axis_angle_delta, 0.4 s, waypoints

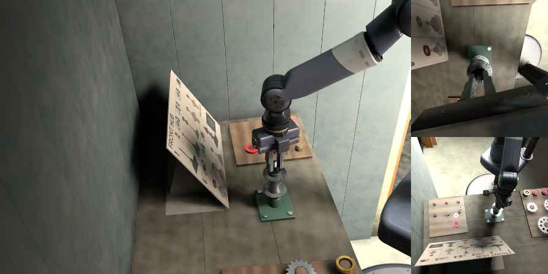R 429 232 958, 1 0 -100, -46 -89 -1, 18. Camera -61 926 1727, 58 -54 -62, -73 -68 -9

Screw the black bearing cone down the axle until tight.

position: 0.0 0.0 -0.1; rotation: 0.00 0.00 -1.00 46.0; gripper: 1.4
